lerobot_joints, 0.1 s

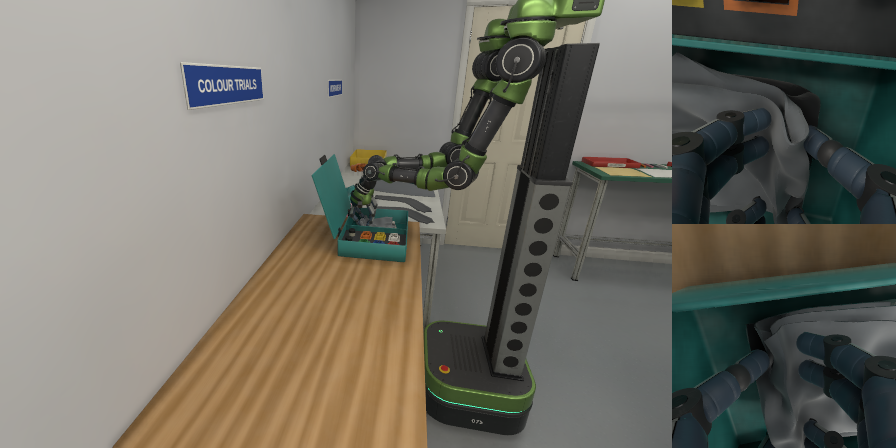R joints -19 12 78 -9 -59 -158, 558 -61 914, -14 6 -99, -99 -1 14, 20, tips 0 -20 146, 12 18 146, -12 18 147. L joints -22 14 75 -11 -59 -153, 557 32 914, -14 -5 -99, 99 0 -14, 20, tips 0 19 145, 12 -18 146, -12 -18 146. Torso joints 799. Base. Camera 377 1435 1494, 20 -90 -38, -98 -21 0
{"right_j1.pos": -18.7, "right_j2.pos": 12.5, "right_j3.pos": 77.7, "right_j4.pos": -8.5, "right_j5.pos": -58.8, "right_j6.pos": -158.0, "right_grip.pos": 16, "right_thumb_x.pos": 0.0, "right_thumb_y.pos": -19.5, "right_thumb_z.pos": 145.7, "right_index_x.pos": 11.5, "right_index_y.pos": 17.7, "right_index_z.pos": 146.3, "right_middle_x.pos": -11.5, "right_middle_y.pos": 17.7, "right_middle_z.pos": 146.8, "left_j1.pos": -22.3, "left_j2.pos": 14.0, "left_j3.pos": 75.4, "left_j4.pos": -11.3, "left_j5.pos": -59.0, "left_j6.pos": -153.2, "left_grip.pos": 16, "left_thumb_x.pos": 0.0, "left_thumb_y.pos": 19.4, "left_thumb_z.pos": 145.4, "left_index_x.pos": 11.5, "left_index_y.pos": -17.8, "left_index_z.pos": 146.4, "left_middle_x.pos": -11.5, "left_middle_y.pos": -17.9, "left_middle_z.pos": 146.5, "t1.pos": 799.3, "forward.pos": 0.0, "left.pos": 0.0, "turn_left.pos": 0.0}

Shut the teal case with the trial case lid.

{"right_j1.pos": -18.7, "right_j2.pos": 12.2, "right_j3.pos": 78.0, "right_j4.pos": -8.8, "right_j5.pos": -58.5, "right_j6.pos": -157.9, "right_grip.pos": 15, "right_thumb_x.pos": 0.0, "right_thumb_y.pos": -18.5, "right_thumb_z.pos": 145.7, "right_index_x.pos": 11.5, "right_index_y.pos": 18.0, "right_index_z.pos": 146.4, "right_middle_x.pos": -11.5, "right_middle_y.pos": 17.9, "right_middle_z.pos": 146.7, "left_j1.pos": -22.2, "left_j2.pos": 13.9, "left_j3.pos": 75.6, "left_j4.pos": -11.5, "left_j5.pos": -58.5, "left_j6.pos": -153.1, "left_grip.pos": 15, "left_thumb_x.pos": 0.0, "left_thumb_y.pos": 19.3, "left_thumb_z.pos": 145.8, "left_index_x.pos": 11.5, "left_index_y.pos": -18.1, "left_index_z.pos": 146.1, "left_middle_x.pos": -11.5, "left_middle_y.pos": -17.9, "left_middle_z.pos": 146.4, "t1.pos": 799.3, "forward.pos": 0.0, "left.pos": -0.1, "turn_left.pos": 0.0}
